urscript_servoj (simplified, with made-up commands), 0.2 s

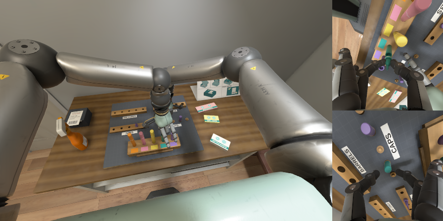R joints 95 14 -120 78 -63 12 -5, 579 -93 88, -3 1 -100, -94 35 4, 36, tips 0 -28 145, 23 97 134, 0 26 146, -23 101 131. L joints 103 3 -108 99 -69 12 27, 435 -52 174, -6 -2 -100, 93 35 -6, 7, tips 0 14 144, 23 -88 140, 0 -10 146, -23 -78 145. Torso joints 840. Base. Camera 132 -14 712, 62 -11 -78, -17 -98 0
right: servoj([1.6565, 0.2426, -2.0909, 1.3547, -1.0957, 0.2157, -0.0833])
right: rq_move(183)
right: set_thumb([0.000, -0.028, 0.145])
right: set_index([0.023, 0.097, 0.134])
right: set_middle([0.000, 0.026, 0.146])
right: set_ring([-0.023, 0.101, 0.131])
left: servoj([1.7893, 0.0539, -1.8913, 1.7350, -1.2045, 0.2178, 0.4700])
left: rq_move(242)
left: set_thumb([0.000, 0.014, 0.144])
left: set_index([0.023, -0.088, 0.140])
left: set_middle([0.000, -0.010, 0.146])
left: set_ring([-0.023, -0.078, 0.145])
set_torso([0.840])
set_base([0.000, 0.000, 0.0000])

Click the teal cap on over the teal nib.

right: servoj([1.6387, 0.2399, -2.0972, 1.3441, -1.0836, 0.2059, -0.0882])
right: rq_move(200)
right: set_thumb([0.000, -0.023, 0.145])
right: set_index([0.023, 0.102, 0.129])
right: set_middle([0.000, 0.021, 0.146])
right: set_ring([-0.023, 0.103, 0.128])
left: servoj([1.7822, 0.0632, -1.8927, 1.7407, -1.1965, 0.2107, 0.4669])
left: rq_move(255)
left: set_thumb([0.000, 0.000, 0.138])
left: set_index([0.023, -0.089, 0.140])
left: set_middle([0.000, 0.012, 0.135])
left: set_ring([-0.023, -0.079, 0.144])
set_base([0.000, 0.000, 0.0003])
